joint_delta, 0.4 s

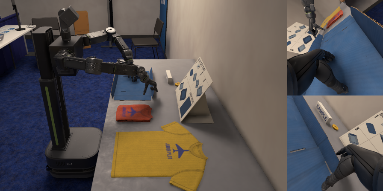R joints 102 45 -118 81 94 -36 12, 638 -230 44, 0 0 -100, 91 42 0, 61, tips 12 -11 103, 13 89 104, 5 37 63, -8 34 56, -18 33 50. L joints 98 42 -114 107 93 -31 -5, 495 66 13, 2 -2 -100, -40 91 -3, 81, tips 13 8 103, 18 -90 104, 4 -89 106, -10 -90 103, -24 -88 86. Torso joints 604. Base. Camera 560 -1746 808, 2 89 -46, 100 -2 1

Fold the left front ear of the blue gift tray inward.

R528531468563472511536499t500500501i500500500m500500500r500500500l500499500 L493490493489498495505500t504498501i500499500m498502501l500500500 T499 B500500500
